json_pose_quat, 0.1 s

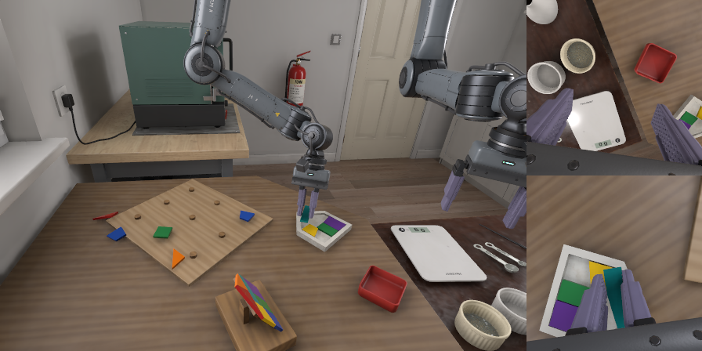R 221 -17 64, 39 -6 -92, -21 -98 -3, 21. L 418 278 240, 3 -6 -100, -31 -95 5, 94. Base. Camera 920 -83 555, -87 -7 -48, -10 99 4
{"right": {"position": [0.221, -0.017, 0.064], "rotation": [0.009, 0.974, -0.107, 0.202], "gripper": 0.021}, "left": {"position": [0.418, 0.278, 0.240], "rotation": [0.029, 0.987, -0.155, 0.021], "gripper": 0.094}, "base": [0.000, 0.000, 0.000]}

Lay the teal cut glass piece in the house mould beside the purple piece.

{"right": {"position": [0.207, 0.008, 0.059], "rotation": [0.046, 0.948, -0.235, 0.211], "gripper": 0.016}}
